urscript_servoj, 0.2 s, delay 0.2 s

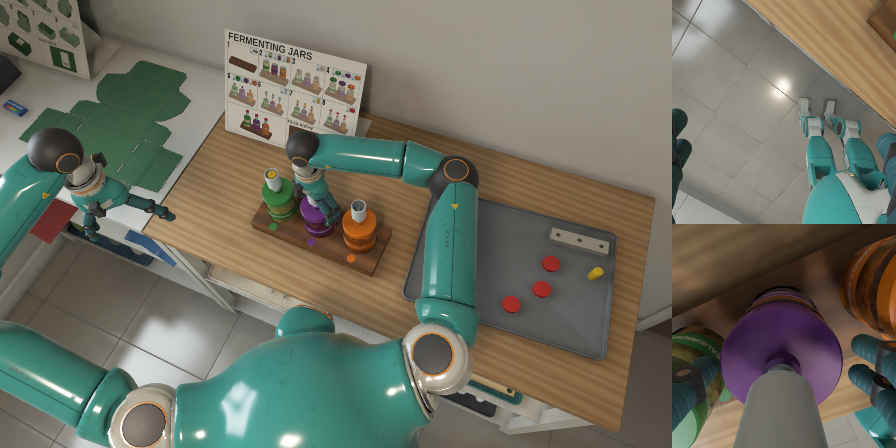R joints 97 47 -75 94 -84 89 34, 472 -91 134, 0 -1 -100, -83 -55 1, 92, tips 0 -55 145, 12 54 147, -12 54 147. L joints 112 80 -69 102 -63 108 -38, 397 272 341, 0 0 -100, 0 -100 0, 126, tips 0 75 145, 12 -74 147, -12 -74 147. Torso joints 482. Base. Camera -80 -97 1088, 46 -3 -89, -19 -98 -7
servoj([1.6867, 0.8141, -1.3120, 1.6320, -1.4592, 1.5547, 0.5877]) # right
rq_move(69) # right
set_thumb([0.000, -0.055, 0.145]) # right
set_index([0.012, 0.054, 0.147]) # right
set_middle([-0.012, 0.054, 0.147]) # right
servoj([1.9585, 1.3979, -1.2061, 1.7756, -1.0968, 1.8882, -0.6639]) # left
rq_move(0) # left
set_thumb([0.000, 0.075, 0.145]) # left
set_index([0.012, -0.074, 0.147]) # left
set_middle([-0.012, -0.074, 0.147]) # left
set_torso([0.482])
set_base([0.000, 0.000, 0.0000])

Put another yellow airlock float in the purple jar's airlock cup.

servoj([1.6863, 0.8141, -1.3119, 1.6310, -1.4602, 1.5537, 0.5867]) # right
rq_move(117) # right
set_thumb([0.000, -0.042, 0.145]) # right
set_index([0.012, 0.043, 0.147]) # right
set_middle([-0.012, 0.041, 0.147]) # right
